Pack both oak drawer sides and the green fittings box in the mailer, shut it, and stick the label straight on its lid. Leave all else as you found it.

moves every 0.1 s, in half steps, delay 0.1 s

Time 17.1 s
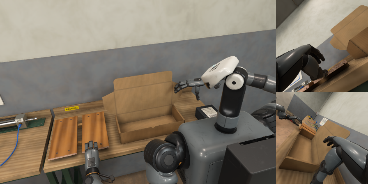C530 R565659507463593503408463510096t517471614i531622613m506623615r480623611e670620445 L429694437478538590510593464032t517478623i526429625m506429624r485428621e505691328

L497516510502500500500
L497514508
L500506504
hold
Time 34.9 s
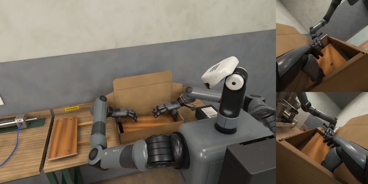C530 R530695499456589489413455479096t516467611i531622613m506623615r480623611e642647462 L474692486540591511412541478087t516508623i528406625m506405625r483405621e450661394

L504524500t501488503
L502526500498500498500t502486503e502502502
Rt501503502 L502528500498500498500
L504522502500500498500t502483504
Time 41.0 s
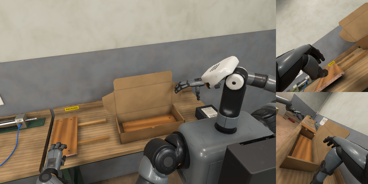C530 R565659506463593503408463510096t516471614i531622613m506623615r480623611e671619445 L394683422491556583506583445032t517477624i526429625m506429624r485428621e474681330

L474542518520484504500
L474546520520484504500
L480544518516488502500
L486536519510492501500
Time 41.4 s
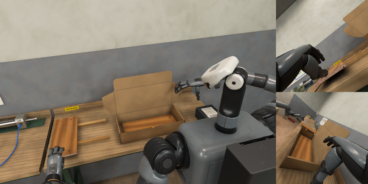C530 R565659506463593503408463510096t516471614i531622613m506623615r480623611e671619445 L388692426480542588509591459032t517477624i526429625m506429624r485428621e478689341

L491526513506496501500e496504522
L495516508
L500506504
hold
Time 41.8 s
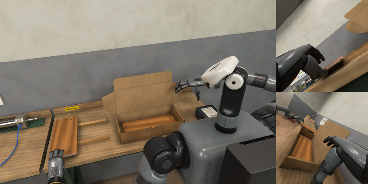C530 R565659507463593503408463510096t516471614i531622613m506623615r480623611e671619445 L386698429476538590510593464032t517477624i526429625m506429624r485428621e477691347

hold
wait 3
L500500498
hold
hold
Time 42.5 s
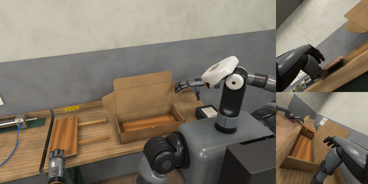C530 R565659506463593503408463510096t516471614i531622613m506623615r480623611e671619445 L386698429476538589510593464032t517477624i526429625m506429624r485428621e477691347

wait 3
L500500500
L500502500
L498502504
L497502512
L496502520
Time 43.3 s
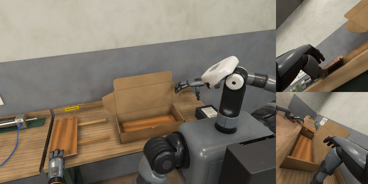C530 R565659506463593503408463510096t516471614i531622613m506623615r480623611e671619445 L386699429476538590510593464032t517477624i526429625m506429624r485428621e477691347

L494502524
L494502524
L494500524
L494502522
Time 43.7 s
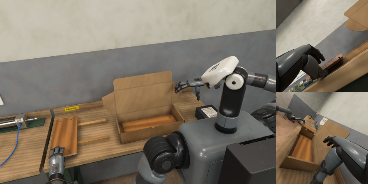C530 R565659506463593503408463510096t516471614i531622613m506623615r480623611e671619445 L384699434477538590510593464031t517477624i526429625m506429624r485428621e475691351

L494502518
L497502512
Lt499501500
L500500502
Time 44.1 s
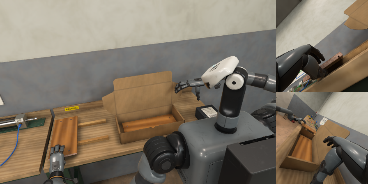C530 R565659506463593503408463510096t516471614i531622613m506623615r480623611e671619445 L383699438476538589510593463031t517477624i526429625m506429624r485428621e474690354

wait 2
Lt500499500i499506500m500505500r500505500
hold
Li499506500m500505500r500505500
Li499506500m500505500r500505500
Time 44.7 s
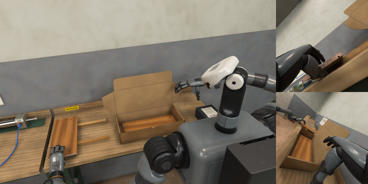C530 R565659506463593503408463510096t516471614i531622613m506623615r480623611e671619445 L383699438476538589510592463026t517476624i525434625m506433624r486433621e474690354

Li499506500m500505500r500505500
Li499506500m500505500r500505500
Li499507500m500505500r500505500
Li499507500m500505500r500505500
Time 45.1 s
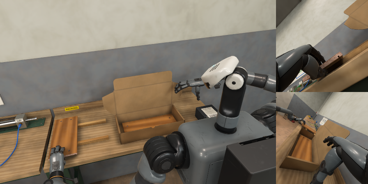C530 R565659506463593503408463510096t516471614i531622613m506623615r480623611e671619445 L383700438476538589510593463020t517476624i525440625m506438624r486438621e474690354

Li499507499m500505500r500505500
Lm500505500r500505500
Li500502499m500505500r500505500
Lt501491498i500505498m500501499r501507500
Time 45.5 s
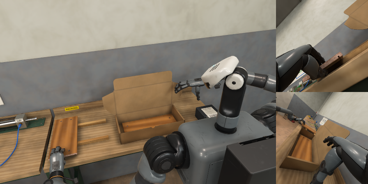C530 R565659506463593503408463510096t516471614i531622613m506623615r480623611e671619445 L383699438476538590510593464015t517477624i524446625m506445625r487445621e474690354

Lt502478494i499512495m500503497r501506500
Lt503467489i498519492m500507496r501506498
L500494500t504465487i498521490m500508496r501508496
L500486502498500500500t504467487i498522489
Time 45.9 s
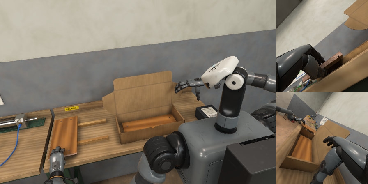C530 R565659506463593503408463510096t516471614i531622613m506623615r480623611e671619445 L383699438476537590510593464009t517472623i524447625m506446623r487448622e474690354

L498470504496500500500t504468488
L495452506494500499500
L495436508494500497500
L497424508492500497500e481480464
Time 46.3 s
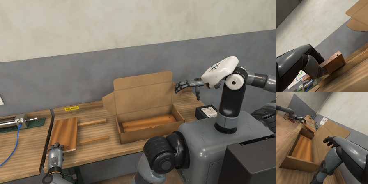C530 R565659506463593503408463510096t516471614i531622613m506623615r480623611e671619445 L383691439476538589509593463007t517472623i524448625m506448623r487449621e473690352

L497414508490498497500e474472457
L495410506490498497500e468464457
L495402506490500497500t504468487i498519491m500504498e460452456
L495398508488500497500e452436453
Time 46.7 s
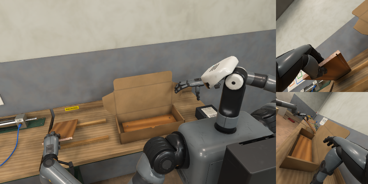C530 R565659507463593503408463510096t516471614i531622613m506623615r480623611e671619445 L381673441477544587511590457006t516472623i524450624m506449623r487449621e468684344

L495394510486500497500e446422453
L497394510484500496500e446412459
L497392508484502496500e447404469
L499392506482506496500e452400481
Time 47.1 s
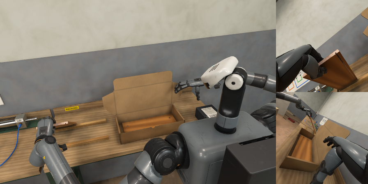C530 R565659507463593503408463510096t516471614i531622613m506623615r480623611e671619445 L380651443479555581513584447006t516471623i524449625m506448623r487449622e457668335

L504390504480510496500e456402498
L506386503478514496500e461406512
L510392503478516498500i498521489r501508496e463412525
L518400504480518498500e471424531
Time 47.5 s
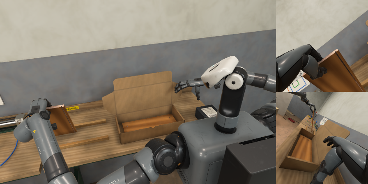C530 R565659506463593503408463510096t516471614i531622613m506623615r480623611e671619445 L381628444488568572510573433007t516472623i524448625m506448623r487449621e447646334

L533410507484524500500e479438534
L549426509488528501500e483450534
L561442512492530501500e487460527
L571450513494534501500
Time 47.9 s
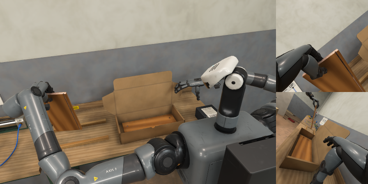C530 R565659507463593503408463510096t516471614i531622613m506623615r480623611e671619445 L389611446501577564497564423007t517472623i524448625m506448623r487450621e441631341

L575456513494536503500
L577456515494536503500
L577458517492534501500
L579458518492536501500
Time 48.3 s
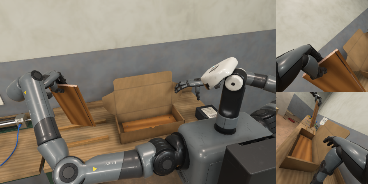C530 R565659507463593503408463510096t516471614i531622613m506623615r480623611e671619445 L406602449516581557475559423007t517472623i524448625m506448623r487450621e440623347

L580462520494536501500
L582470524496536502500
L568478523498528502500
L539488514500516500500
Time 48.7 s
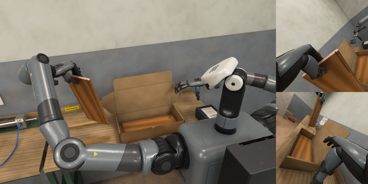C530 R565659507463593503408463510096t516471614i531622613m506623615r480623611e671619445 L424596454529584546455555430007t517471623i524448625m506448623r487450621e440611353

L520496506500508500500m500504498
L512498503500506500500
L512498505
L516496506502504498500
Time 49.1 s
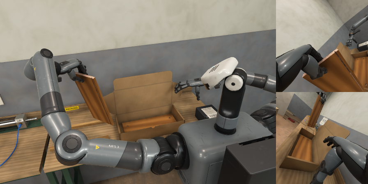C530 R565659506463593503408463510096t516471614i531622613m506623615r480623611e671619445 L428595456532584544450554432007t517472623i524448625m506448623r487450621e442606355

L518496506502506498500
L516496506500506500500
L514498505500506500500
L514498505502506500500m500503499
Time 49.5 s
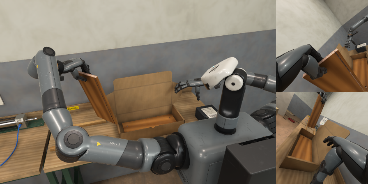C530 R565659507463593503408463510096t516471614i531622613m506623615r480623611e671619445 L431595458533584542447554434007t517472623i524448625m506448623r487450621e443603356

L510496501502504500500
L506494497e492510501
L510496501500504498500e485522509
L523498510500510498500e482530522
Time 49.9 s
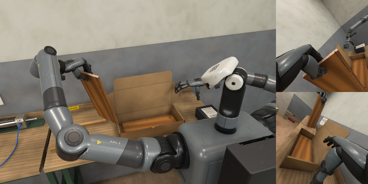C530 R565659507463593503408463510096t516471614i531622613m506623615r480623611e671619445 L434595458535584542445554436007t517472623i524448625m506448623r487450621e443602356

L542498522500516500500e478546542
L559494530502522500500e478556560
L569494533502526500500e483554573
L579494538502530500500
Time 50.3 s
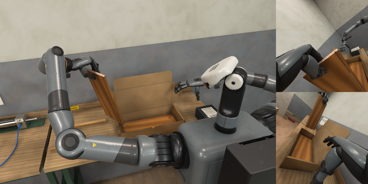C530 R565659507463593503408463510096t516471614i531622613m506623615r480623611e671619445 L444595464540584536437554444007t517472623i524448625m506448623r487450621e438611364

L588492541502534500500
L594494543500534500500
L598496546500532500500
L596496543502526500500e517504574
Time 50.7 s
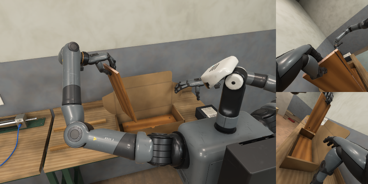C530 R565659507463593503408463510096t516471614i531622613m506623615r480623611e671619445 L464595473547585524425553461007t517472623i524448625m506448623r487450621e438618384

L597496539502520500500e518500560
L597498537502516498500
L597500537502512498500
L597500537502510498500
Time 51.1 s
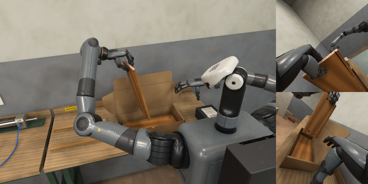C530 R565659506463593503408463510096t516471614i531622613m506623615r480623611e671619445 L485595482550585517419553473007t517472623i524448625m506448623r487450621e442620399

L595498537502512498500
L589500537500510498500e531494553
L576500529500508498500e526490541
L556498520502506498500
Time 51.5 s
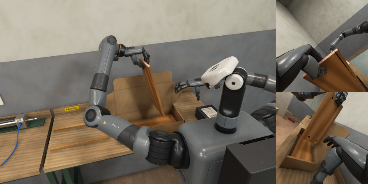C530 R565659507463593503408463510096t516471614i531622613m506623615r480623611e671619445 L506596490551585512417552480007t517471623i524448625m506448623r487450621e449620411

L533496511502504498500
L512498503
L502496500m500502499r501508495
hold
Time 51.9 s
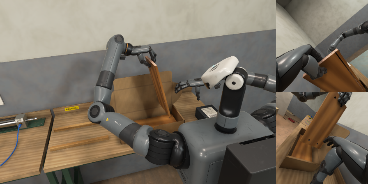C530 R565659507463593503408463510096t516471614i531622613m506623615r480623611e671619445 L512596493552585511417553483007t517472623i524448625m506448623r487450621e452619416

hold
hold
Lr500506496
hold
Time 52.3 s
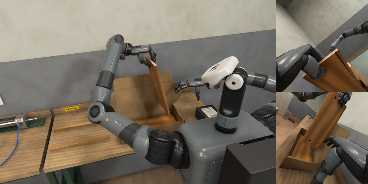C530 R565659507463593503408463510096t516471614i531622613m506623615r480623611e671619445 L512596493552585511417553482007t517472623i524448625m506448623r487450620e452619416

hold
R496498498500498500500 L512506503500502500500
R492496497500496502500 L527516511498504500500
R486494499500492502500 L546530523498506498500
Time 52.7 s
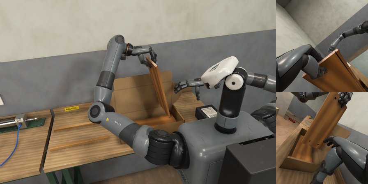C530 R565658506463593502408463509096t516471614i531622613m506623615r480623611e670619445 L514597493552585511417553483007t517472623i524448625m506448624r487450620e453619416

R482492498500488504500 L555544529498508498500
R476490496500486504500 L546560527498506498500
R474490496500484504500 L529566517500504498500r500505497
R473490493500484504500 L508566505e493532491
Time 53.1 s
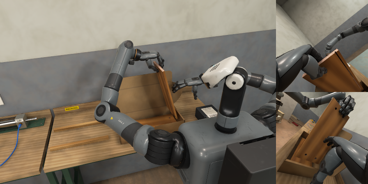C530 R560657506460592498408460501096t516471614i531622613m506623615r480623611e668621448 L524609499553585507416553486007t517471623i524448625m506448624r487450620e457624422

R473488493502486504500 L492562497
R474488496502486504500 L484548494500500498500
R474490496500484504500 L482536494
R474490496500486504500 L478526494500500496500
